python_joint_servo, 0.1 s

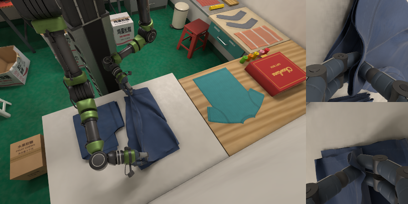R joints 24 18 69 81 -80 77, 651 -260 77, 45 48 -75, -29 -72 -63, 0, tips 0 -3 141, 12 8 144, -12 8 144. L joints -91 -18 104 -81 -91 -81, 278 -43 55, 66 -4 -75, 75 8 65, 0, tips 0 6 146, 12 -3 147, -12 -6 148. Torso joints 644. Base. Camera 728 -339 865, -32 38 -87, 71 70 5
right.servo_j([0.413, 0.309, 1.197, 1.410, -1.403, 1.342])
right.gripper.move(0.000)
right.move_thumb(0.000, -0.003, 0.141)
right.move_index(0.012, 0.008, 0.144)
right.move_middle(-0.012, 0.008, 0.144)
left.servo_j([-1.587, -0.313, 1.816, -1.413, -1.595, -1.415])
left.gripper.move(0.000)
left.move_thumb(0.000, 0.006, 0.146)
left.move_index(0.012, -0.003, 0.147)
left.move_middle(-0.012, -0.006, 0.148)
torso.move(0.644)
base.move(0.000, 0.000, 0.000)

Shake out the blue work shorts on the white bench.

right.servo_j([0.475, 0.358, 1.026, 1.482, -1.469, 1.233])
right.move_thumb(0.000, 0.015, 0.129)
right.move_index(0.012, -0.010, 0.136)
right.move_middle(-0.012, -0.008, 0.136)
left.servo_j([-1.599, -0.287, 1.773, -1.405, -1.535, -1.511])
left.move_thumb(0.000, -0.025, 0.125)
left.move_index(0.012, 0.021, 0.132)
left.move_middle(-0.012, 0.021, 0.132)
